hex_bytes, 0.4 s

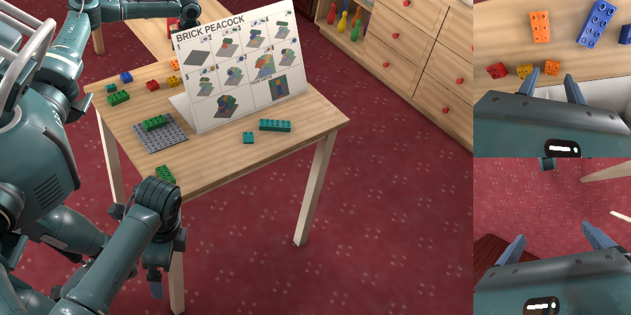R -90 864 508, 0 100 0, 10 0 99, 110. L -95 1021 1344, -1 100 -1, 98 1 17, 50. Base. Camera 1077, 4 74 68, 100 -6 0

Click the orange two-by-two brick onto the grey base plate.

8008008008008008000008018039837FF8017F18C0800800800
